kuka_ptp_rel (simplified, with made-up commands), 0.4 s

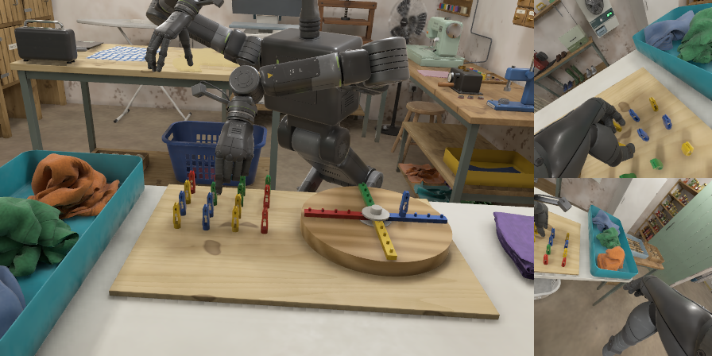R joints 135 53 -89 121 -90 91 -112, 437 -187 272, 0 0 -100, 100 0 0, 96, tips 15 -12 123, 21 106 124, 4 106 125, -13 107 122, -28 104 102. L joints 119 32 -114 91 68 -73 104, 630 176 95, 9 -12 -99, -80 -60 0, 22, tips 15 -21 124, 15 -73 126, 6 -43 74, -10 -41 66, -21 -39 60. Torso joints 187. Base. Camera 1253 773 510, -72 -55 -42, -62 78 4

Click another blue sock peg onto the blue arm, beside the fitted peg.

R: PTP_REL {A1 -0.02, A2 0.04, A3 -0.02, A4 0.07, A5 -0.02, A6 -0.02, A7 0.03}
L: PTP_REL {A1 -1.64, A2 -2.72, A3 0.50, A4 -2.88, A5 -0.31, A6 0.20, A7 0.30}
L: GRIP(21.9)
